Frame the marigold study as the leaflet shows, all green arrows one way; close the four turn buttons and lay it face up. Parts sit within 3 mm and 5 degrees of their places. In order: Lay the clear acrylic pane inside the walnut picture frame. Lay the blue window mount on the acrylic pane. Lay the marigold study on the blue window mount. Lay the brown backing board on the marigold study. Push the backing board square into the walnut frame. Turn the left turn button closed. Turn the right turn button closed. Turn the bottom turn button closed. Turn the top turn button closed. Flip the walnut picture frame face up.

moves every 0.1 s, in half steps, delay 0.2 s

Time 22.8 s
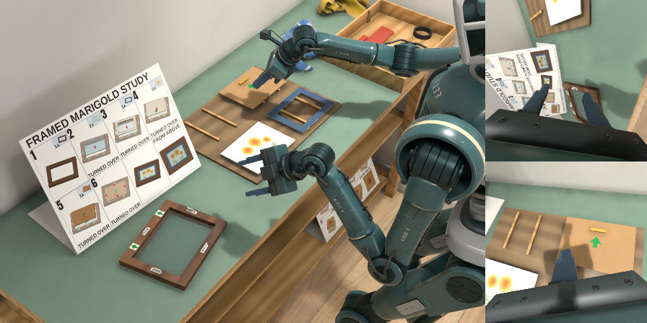C542 R526798661443582512521500598000e629770657 L516787553428560534522567429064e601808506

R570498523 L539500564450550532500
R571500525 L542502566451548533500e455488472
R572504522 L542504566449548534500e452486480
R573504524e573506518 L543504563449548534500
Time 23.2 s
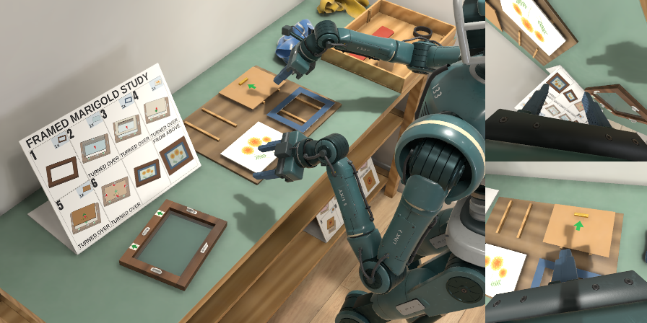C542 R542797666444582512520499598000e643772665 L525787567427556539479535409064e595807498

R572506522 L545502562449546536500
R572508522 L547502562448546539500
R570510523 L547502563448546539500
R566512522 L545504562448544539500
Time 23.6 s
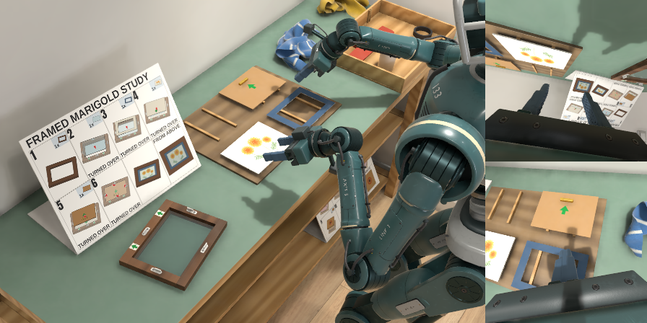C542 R557798671444582512520499598000e658773669 L534788581426552543444489418064e585804496

R561512520497498499500 L544504560450542538500
R546508515 L543504563448542539500
R529504508 L542506566449542541500
R515504505 L538508567449540541500e460476553
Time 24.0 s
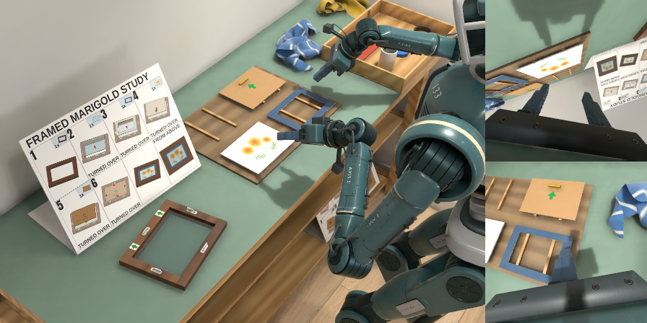C542 R571800675444582511519500598000e674770671 L544789594426548547433444451064e576801502

R508502504 L537510565448540543500e462474557
L537512570448540543500e467472561
L536516574452536542500
L537524587466524530500
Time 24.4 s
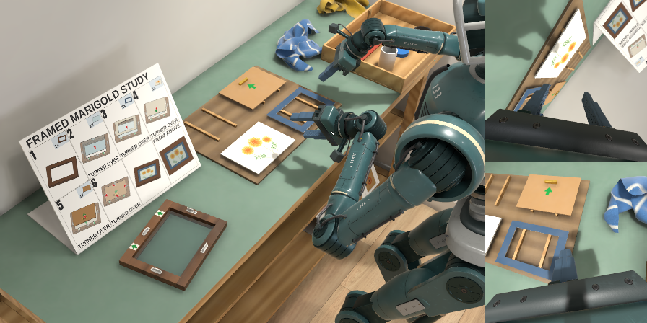C542 R574801676444582510519500598000e679769672 L553790608426543551449414498064e568796514

R500502500 L539530592482512515500
L530526574493506505500
L518518547
L509512524
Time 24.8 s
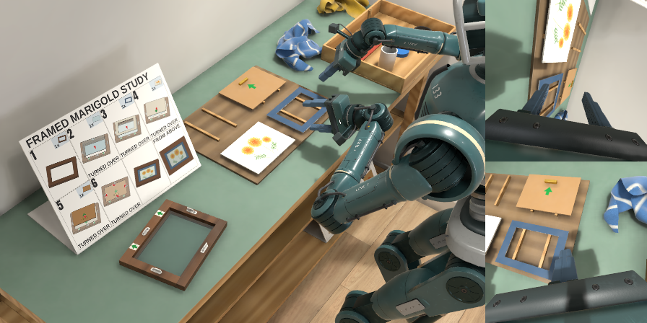C542 R574801676444582511519500598000e679769672 L560796626425540553467409524064e568792530

L505506513
hold
hold
hold
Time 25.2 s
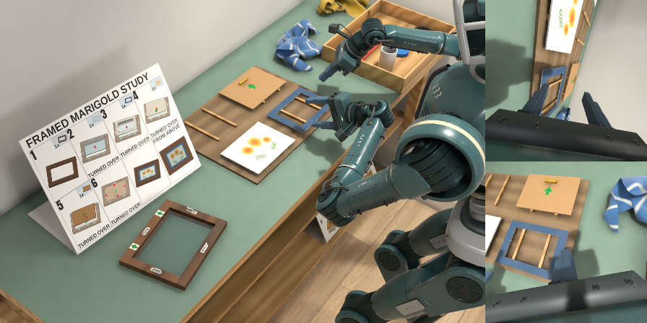C542 R574801676444582510519500598000e679769672 L562798631426541553467409524064e572792535

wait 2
R490522491501502502500 L498506501
R480542482503502501500 L497512503
R478552481503502501500 L497514503
R482542487 L497512503
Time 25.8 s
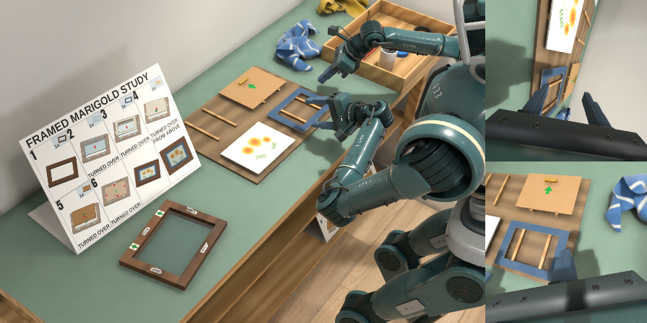C542 R573804675444582511520500598000e678770672 L562799631426541554467409524064e572792535

R490534491 L497510503501500502500
R497524497 L493510503
R500516500 L491508505
R500510500 L488506509
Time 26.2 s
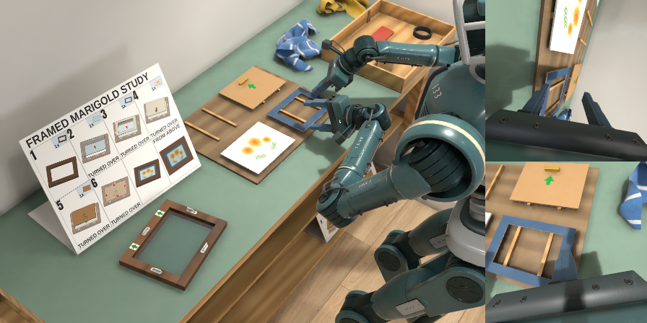C542 R570812672443582512520499598000e675775669 L561801632426540554468408524064e572793535

L485506512
L482510513
L482510513
L483510513
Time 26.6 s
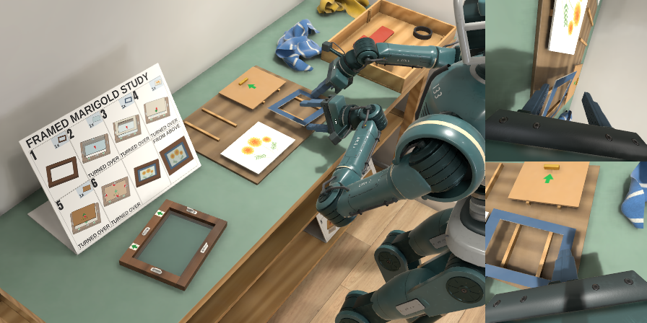C542 R570813672443581512520499598000e676775668 L558803634426540553468408524064e572792535

L487508511
L491506505
R500498500
R503484501 L498502501500500500460
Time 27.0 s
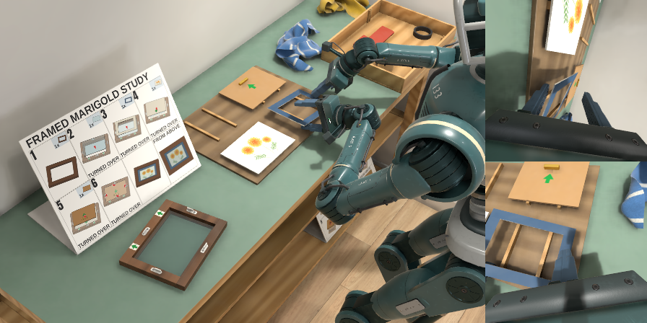C542 R570813672443581512520499598000e676775668 L555804636426540554468408524064e571791536

R512458508 L500498500500500500460
R523440515 L502496499500500500460
R525444514 L502494499500500500460
R519462512 L502492499500500500460e494494502
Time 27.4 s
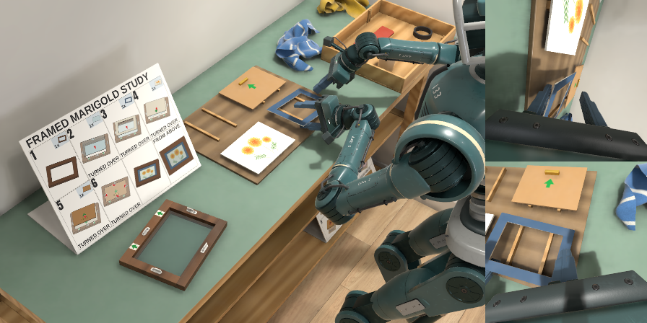C542 R571808674443581512520499598000e676774669 L555804637426540554468408524050e571791536

R509480507 L504490499500500500463e493494503
R503492503 L503490497
L503492497
hold
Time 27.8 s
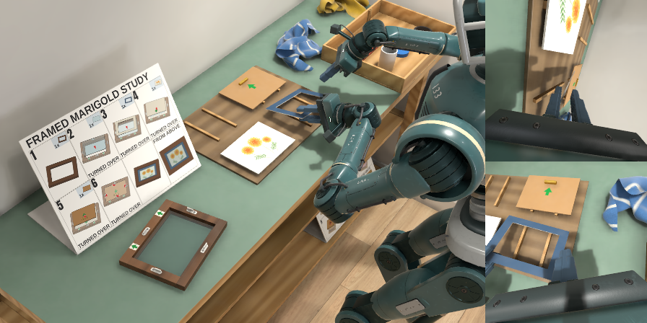C542 R575801675443581512520499598000e680769672 L555803636426540554468408524014e570791537

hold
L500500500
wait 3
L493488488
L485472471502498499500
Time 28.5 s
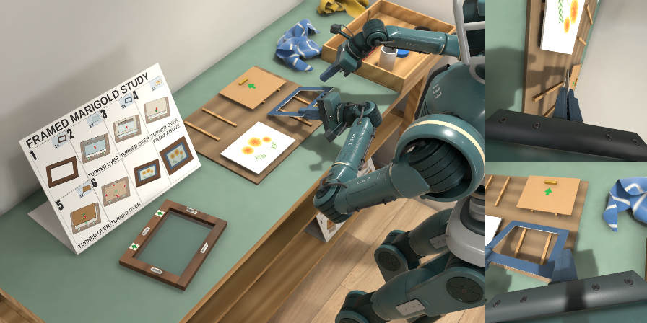C542 R575800675443581512520499598000e680769672 L556802636426540554468408524001e570790537

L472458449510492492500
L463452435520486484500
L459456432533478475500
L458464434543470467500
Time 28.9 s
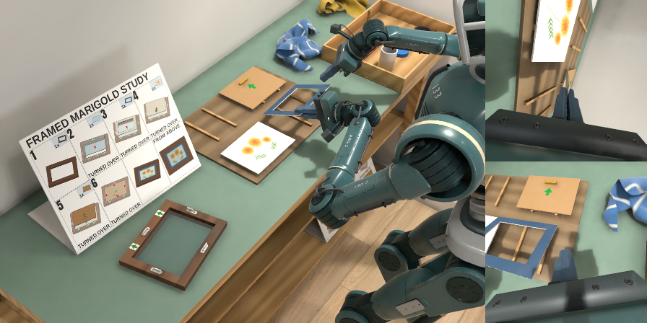C542 R575800675443581512520499598000e680769672 L551795628425541553463409518002e567791532

L457474437549466465500
L458480439549464465500
L456484440547464465500e518518457
L455488438548464467500
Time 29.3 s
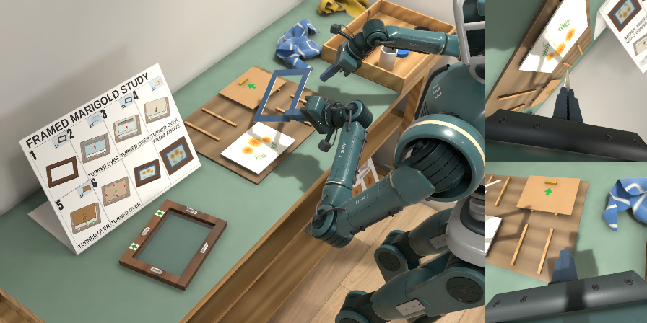C542 R575800675443581512520499598000e680769672 L542788614425542550442421480001e568795520

L455492438549464467500
L456494435549464467500
L456494435550464468500
L458496434548464469500
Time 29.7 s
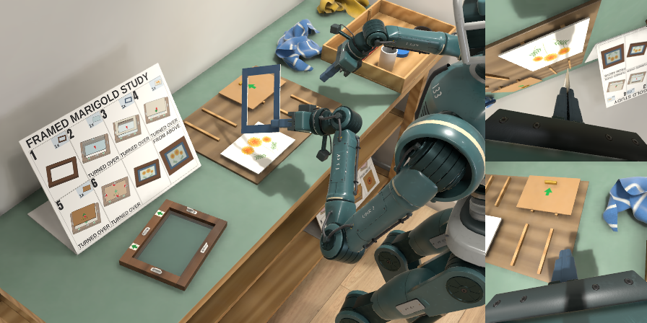C542 R575800675443581512520499598000e680769672 L533786601423545546436452440001e573799511

L458498434548462469500
L461498436549462471500
L460500434549462471500e537514480
L460500434550462473500e536512487
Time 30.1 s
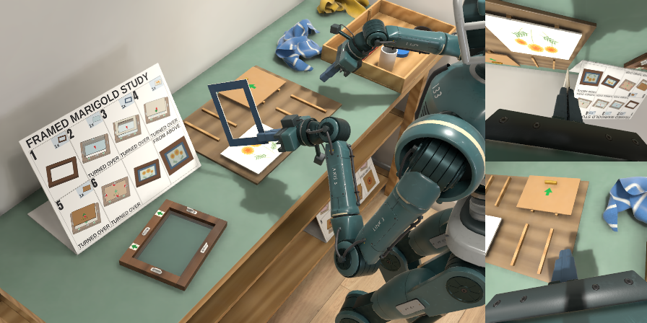C542 R575800675443581512520499598000e680769672 L524785586423547542450494414001e581803504

L459500432550462473500
L462500433550462473500
L461500431550460473500
L462502433550460475500
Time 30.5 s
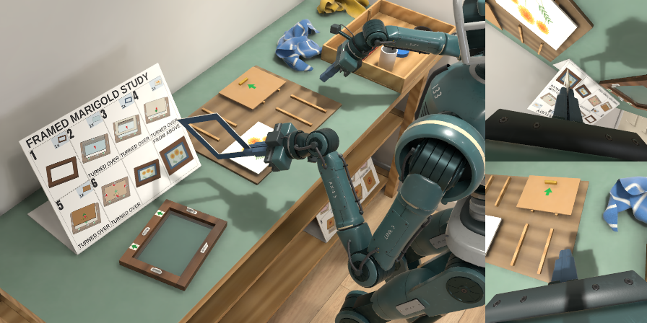C542 R575800675443581512520499598000e680769672 L515785572422549538478536409001e589806501

L460502434550460475500
L459502432548460475500
L459502432549458477500e511502530
L460504434549460477500
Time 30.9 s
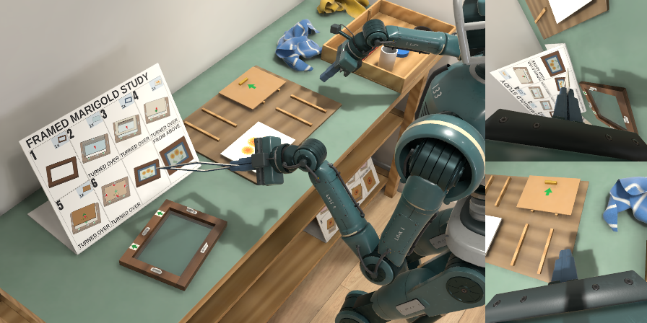C542 R575800675443581512520499598000e680769672 L507785557421551534513569428001e596808505

L457506431544464481500
L454508428537468484500
L460506440522480492500
L474506460507492497500
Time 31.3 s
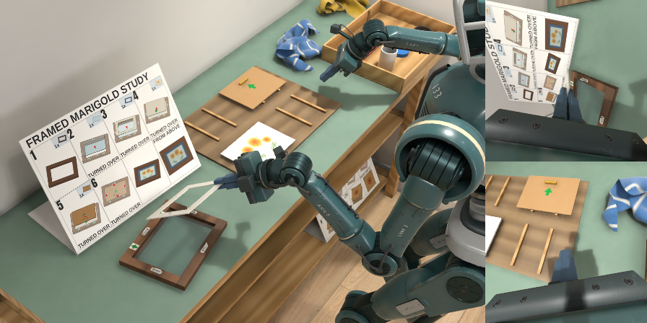C542 R575800675443581512520499598000e680769672 L498787543420552530541583463001e597808512

L485502478500498500500
L491500488
hold
hold
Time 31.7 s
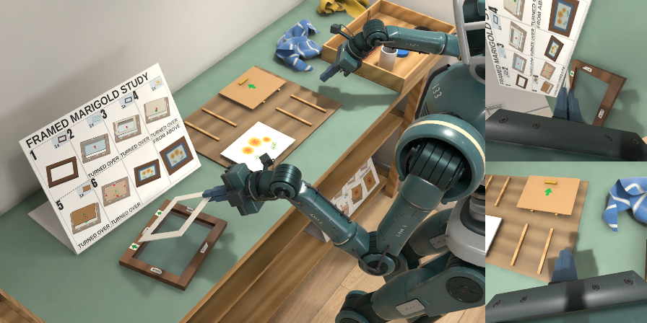C542 R575800675443581512520499598000e680769672 L493787535420553529545584471001e594807511

hold
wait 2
L491522499
L482542498500502500500
L487548499
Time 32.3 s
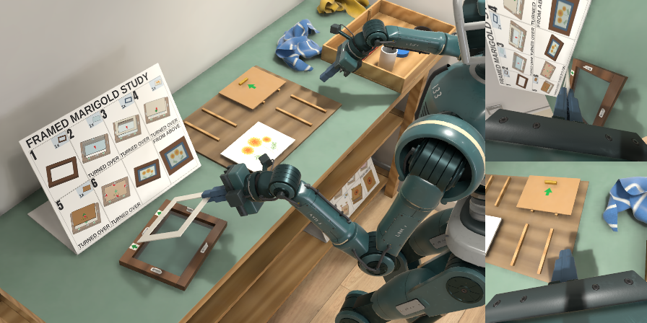C542 R575800675443581512520499598000e680769672 L492788535420553529545584471001e594807511

L494540500
L498534501
L498526501
L501516504
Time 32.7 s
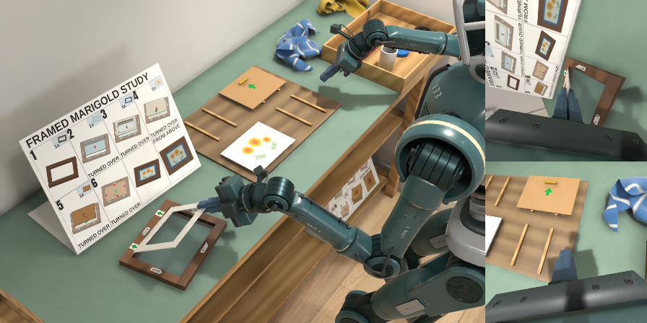C542 R575800675443581512520499598000e680769672 L490797535420553530545584471001e597808510

L501506508
L502500512
L504500511
L503500507502500499500
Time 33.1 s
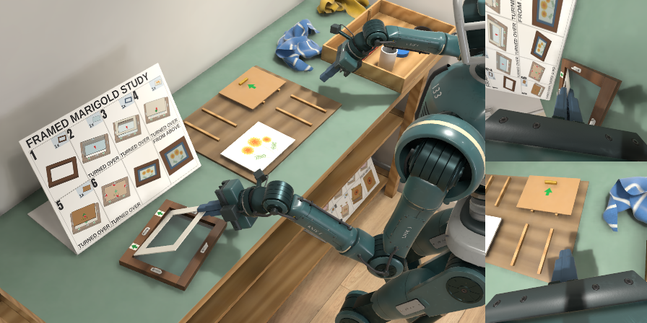C542 R575800675443581512520499598000e680769672 L490800536420553530545584471001e599808510

L501502502506500498500
L497502497509502496500
L495502493511502496500
L492502495509502495500
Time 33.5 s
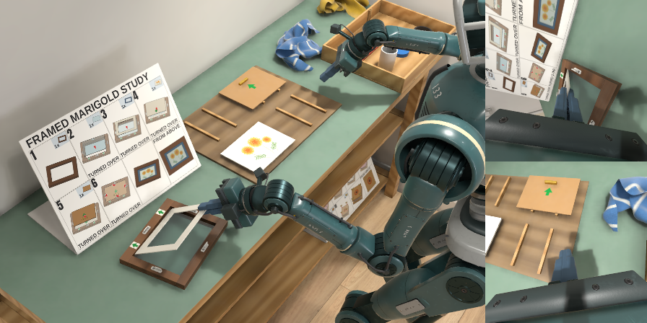C542 R575800675443581512520499598000e680769672 L490800537421553531546585473001e599808512

L489504500507502495500
L490504502
L494502500500500500533
hold
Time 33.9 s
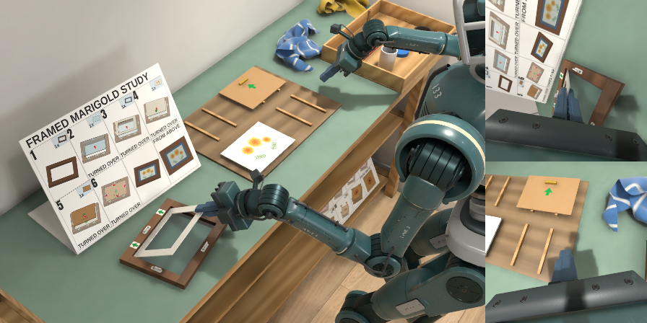C542 R575800675443581512520499598000e680769672 L488801536423553535548585478001e597808511

L498502501
hold
hold
hold
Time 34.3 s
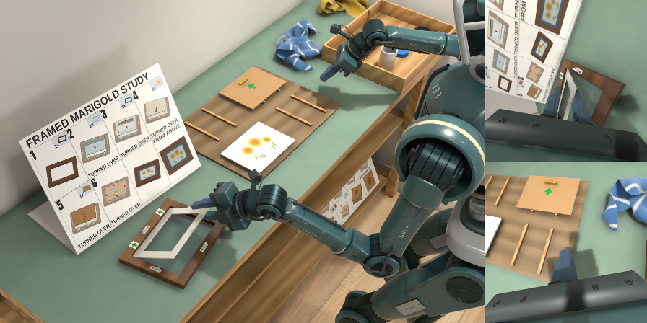C542 R575800675443581512520499598000e680769672 L488801536423553535548585477027e596808511

L500502500499500498500
L502514499495500487500
L502526499488500474500
L504532499485500467500
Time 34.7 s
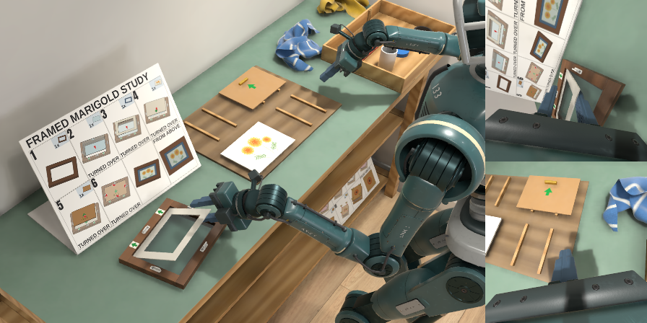C542 R575800675443581512520499598000e680769672 L488802536424555535549584477034e596808511

L504528499485500465500e451486499
L507518497485500467500
L509510495487500471500
L512506493491500482500
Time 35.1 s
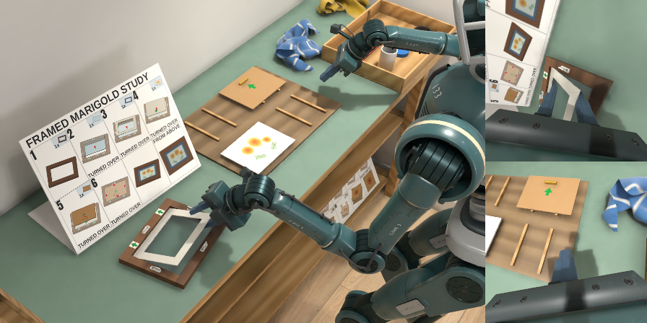C542 R575800675443581512520499598000e680769672 L489808536439574528567567469034e588805511

L516502492
L522500490499500498500
L524496491501500502500
L534478489504500511500
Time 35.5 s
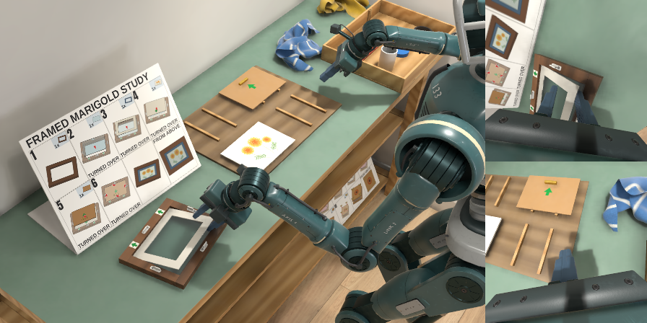C542 R575800675443581512520499598000e680769672 L492809535448582524574558466034e583804511

L543456490510500520500
R500500500 L547440495511500524500
L546436502511500524500
L535446508510500520500
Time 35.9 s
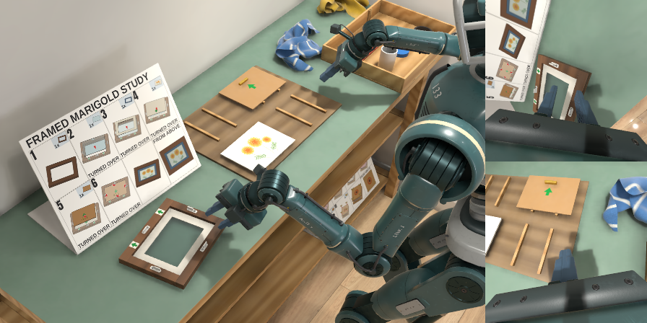C542 R575800675443581512520499598000e680769672 L500802532440575527568566468034e591806510

L525460510507500514500
L511480507503500507500
L503496503501500504500
hold
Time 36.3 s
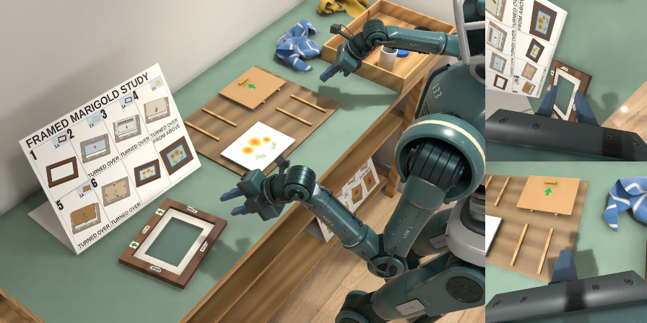C542 R575801676443581512520499598000e680769672 L507792534431565531559576473034e599808511

L500500500
hold
hold
R495498493 L507494512494506502530
R487496483 L515488524488514507500
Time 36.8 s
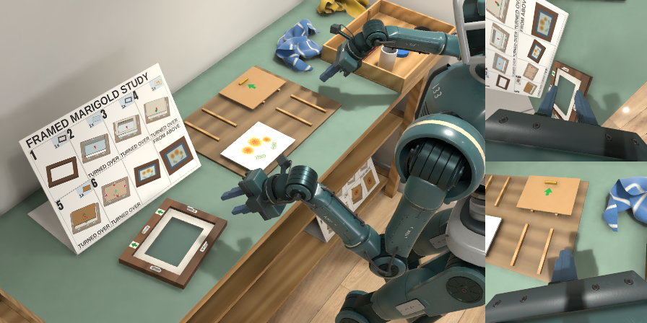C542 R575801675443581512520499598000e680769672 L507792534430564532558577473034e600808511

R479492472 L519488527475526514500
R473490463 L517490528465538522500e497500448
R469490456 L516490530459544526500e492498434
R465492453 L517492534453548528500
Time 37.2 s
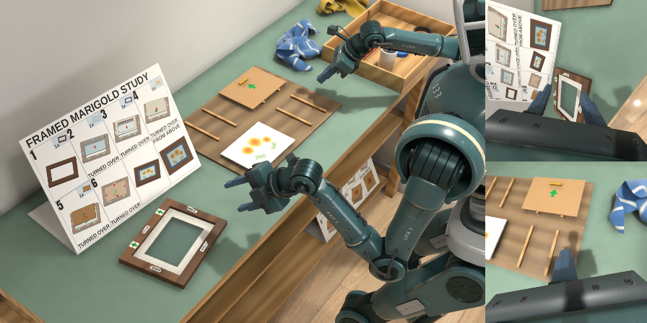C542 R571799671443581512520499598000e677770671 L510790539430563533547576455059e600808508

R465494451 L517492534454548530500
R465494451 L515494535454548530500
R465496451 L515496535454548530500
R465498453 L517498534454546530500
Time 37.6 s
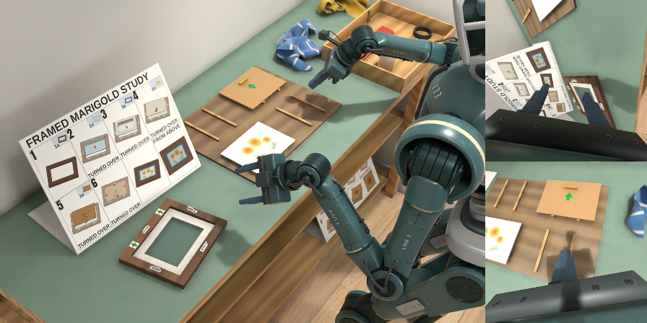C542 R564798661443581512520499598000e667774669 L513788546428559536510561421064e598807495

R465500451500498500500 L517500534452544533500
R465502451 L517502534453546535500
R465504451 L517504534453544535500
R465504451 L516504532452542533500
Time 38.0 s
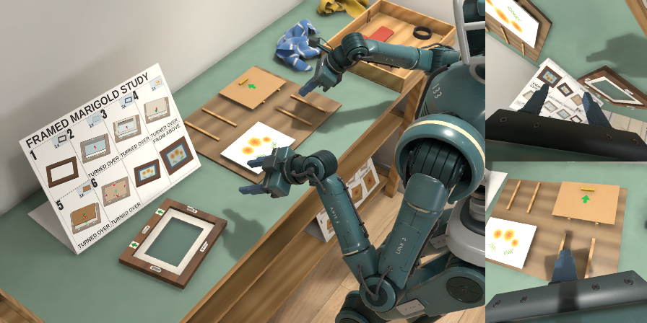C542 R556797651443581512520499598000e656777666 L517788553427556540470526408064e592803483

R465506451 L515504533451542535500
R465508453 L515506533451542535500
R466508455 L516508532451542535500
R469508458 L515508535452542537500
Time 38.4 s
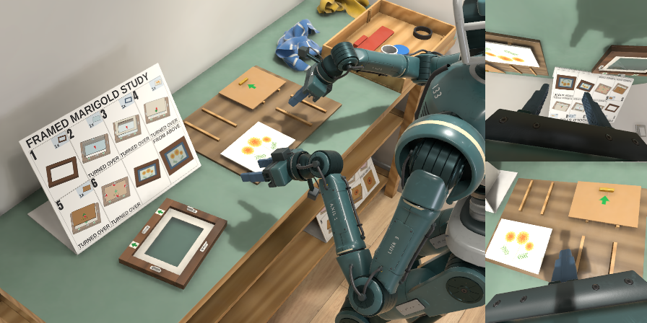C542 R549799641443582512520499598000e646780660 L520789560426552544441483421064e585797475

R477508468 L515510533453540539500
R487504482498498501500 L515510533453538539500
R494502489 L515510533451538540500
R496500495500500500500 L515510533451538540500
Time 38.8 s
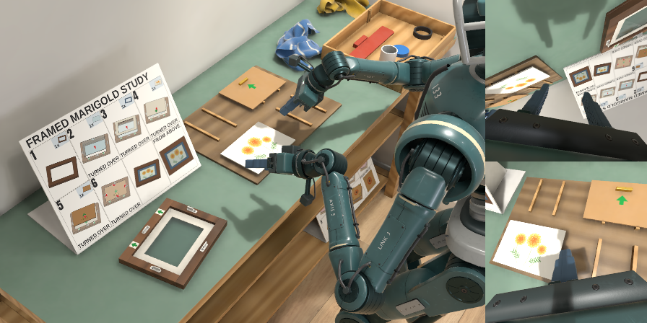C542 R543801633443582512520499598000e639781655 L523790567426547548433441454064e577792472

L513512534453536539500
R500500500 L513512534453534539500
L515516541456530536500
L516520549464526530500
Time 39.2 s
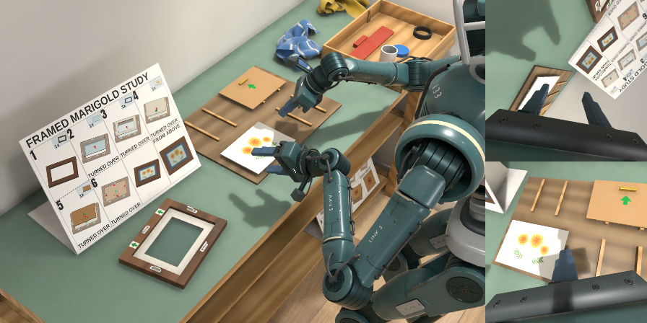C542 R542801632443582511519500598000e638781654 L526793575426543551449414498064e570788473

L516520548479516518500
L512518538
L509512524
L504506511
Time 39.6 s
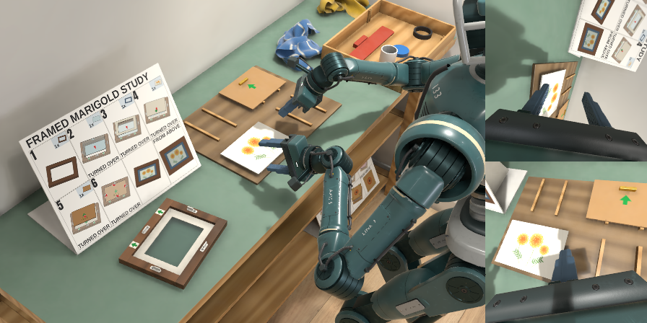C542 R542801632443582511519500598000e638781654 L529797584426540553467409524064e566789480

L501502504
hold
hold
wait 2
R488522492 L498504501
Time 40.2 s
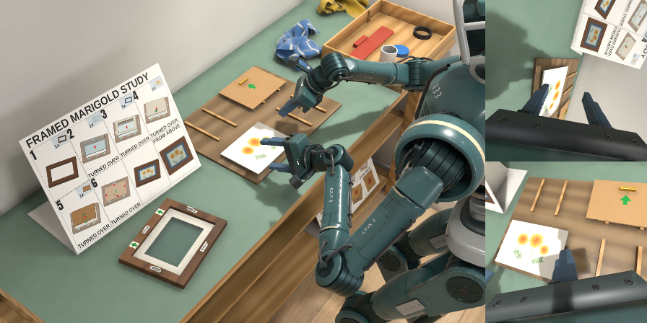C542 R542801632443582511519500598000e638781654 L530798587426540553467409524064e567791484

R477544485 L494510502
R476552481500502500500 L493512505
R482546485 L495512504500502500500
R490536491 L495510504501502502500
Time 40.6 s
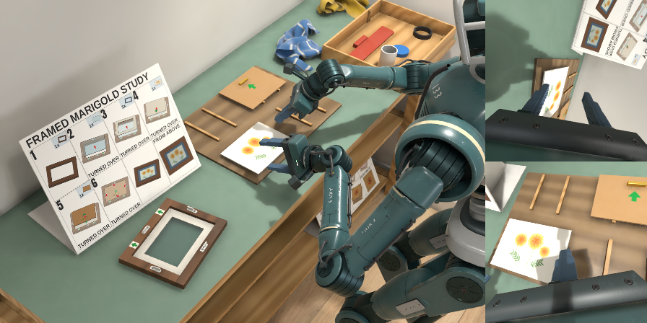C542 R539807630443582511519500598000e637783653 L529799587426540553467409524064e567791484

R497524497 L493508505
R500516500 L492508507
R500510500 L490506508
L485508510
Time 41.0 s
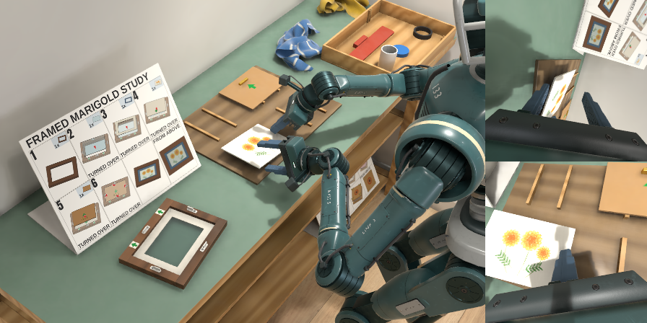C542 R537813628443582512520500598000e636785649 L528801588426540554468408524064e567792484

L482510513
R500508500499500498500 L482510513e489496511
L483510513
L486508509
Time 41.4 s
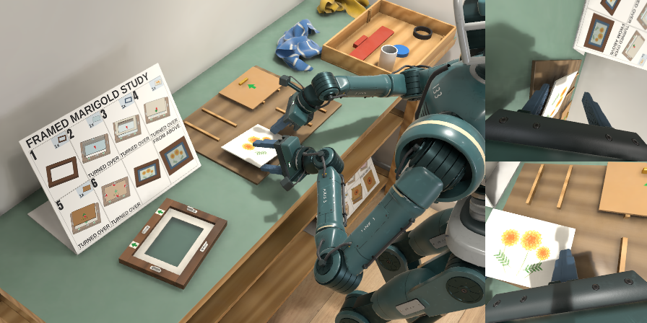C542 R537813628443581512520500598000e636785649 L525803590426540554468408524064e567792486

R500506500 L489504506
R500498500
R503484501 L498500501500500500460
R512460508 L501500502500500500460
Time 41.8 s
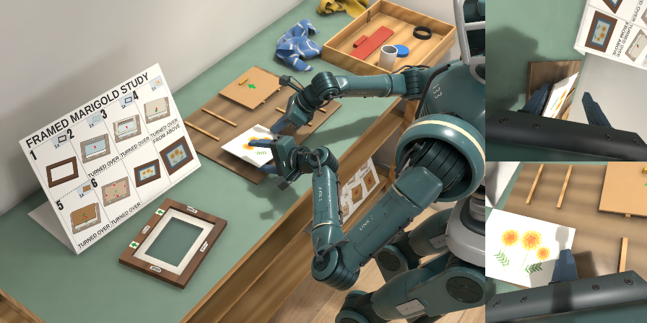C542 R537813628443581512520500598000e636785649 L522804592426540554468408524064e565791487

R521440516 L502498499500500500460
R523446517 L504494499500500500460
R519462512 L503492497500500500460
R511480507 L503490497500500500465
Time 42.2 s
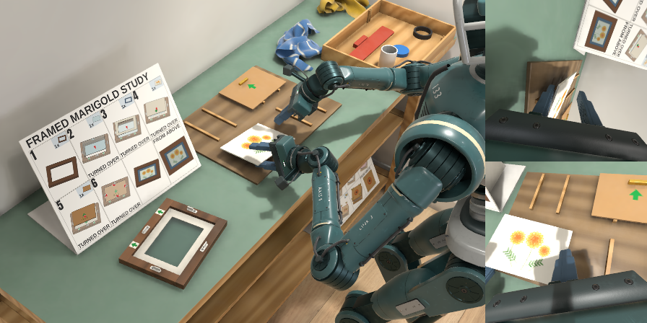C542 R540804630443582512520500598000e636783652 L522804592426540554468408524039e565791488

L503490497
L504492499
L502494499
hold
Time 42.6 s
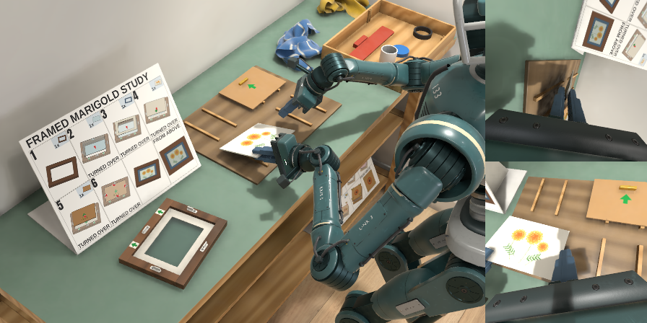C542 R542801632444582512520500598000e637781654 L523802592426540554468408524004e565791487

hold
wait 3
L493488486502500499500
L486474473505498496500
R500500500 L482468464518488485500
